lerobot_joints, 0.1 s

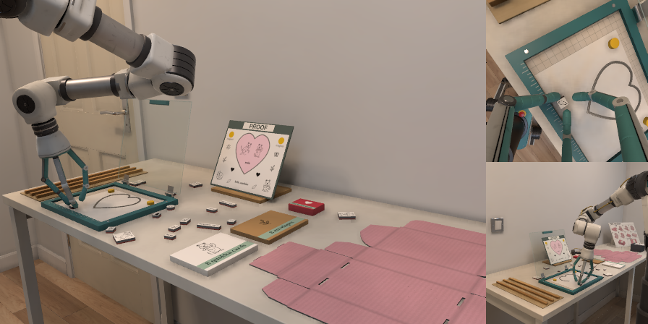R joints 46 52 -78 126 -138 93 0, 328 -193 28, 16 -17 -97, -31 -94 12, 26, tips 0 -20 198, 15 9 198, -18 10 198. Torso joints 498. Base. Camera -866 -535 394, 97 -10 -23, -11 -99 -4
{"j1.pos": 45.5, "j2.pos": 52.1, "j3.pos": -78.5, "j4.pos": 126.2, "j5.pos": -137.8, "j6.pos": 93.2, "j7.pos": 0.4, "grip.pos": 15, "thumb_x.pos": 0.0, "thumb_y.pos": -19.9, "thumb_z.pos": 198.3, "index_x.pos": 15.1, "index_y.pos": 8.6, "index_z.pos": 198.3, "middle_x.pos": -18.0, "middle_y.pos": 10.2, "middle_z.pos": 198.1, "t1.pos": 497.7, "forward.pos": 0.0, "left.pos": 0.0, "turn_left.pos": 0.0}

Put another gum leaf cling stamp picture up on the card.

{"j1.pos": 47.0, "j2.pos": 55.4, "j3.pos": -76.6, "j4.pos": 130.6, "j5.pos": -134.2, "j6.pos": 94.9, "j7.pos": 0.8, "grip.pos": 17, "thumb_x.pos": 0.0, "thumb_y.pos": -21.1, "thumb_z.pos": 199.5, "index_x.pos": 18.6, "index_y.pos": 11.3, "index_z.pos": 199.1, "middle_x.pos": -18.3, "middle_y.pos": 10.7, "middle_z.pos": 199.3, "t1.pos": 497.7, "forward.pos": -0.1, "left.pos": 0.1, "turn_left.pos": 0.0}
